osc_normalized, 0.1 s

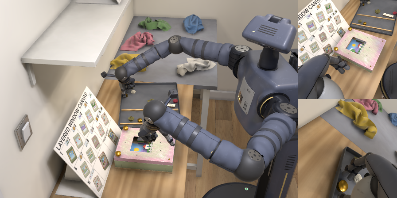R 600 -505 28, 0 0 -100, -27 -96 0, 32, tips 15 23 124, 24 70 126, 6 70 125, -10 41 67, -21 39 60. L 502 211 306, -45 0 -90, -57 77 29, 77, tips 15 -1 124, 24 -92 126, 6 -93 125, -10 -40 66, -21 -39 60. Base. Camera 653 1139 1165, -9 -81 -59, -99 13 -2

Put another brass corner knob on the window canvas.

[-0.002, 0.000, -0.013, 0.000, 0.000, 0.000, 0.32, 0.000, 0.000, 0.000, 0.000, 0.000, 0.000, 0.000, 0.000, 0.000, 0.000, 0.000, 0.000, 0.000, 0.000, 0.000, 0.000, 0.000, 0.000, 0.000, 0.000, 0.000, -0.61, 0.000, 0.000, 0.000, 0.000, 0.000, 0.000, 0.000, 0.000, 0.000, 0.000, 0.000, 0.000, 0.000, 0.000, 0.000, 0.000, 0.000, 0.000]
